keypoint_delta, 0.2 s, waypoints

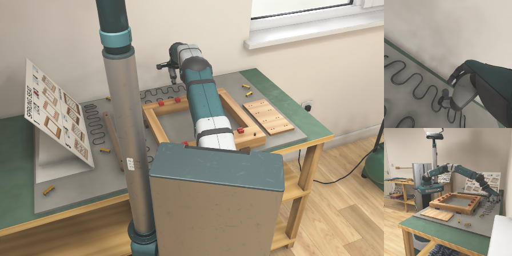R -97 770 1369, 1 100 5, -21 -5 98, 9, tips 18 29 106, 18 63 108, 6 43 74. Base. Camera 830, -1 61 79, 100 1 0

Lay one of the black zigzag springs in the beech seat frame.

R485503508502499497503501488t499501499i500497499m500500500 B500500500
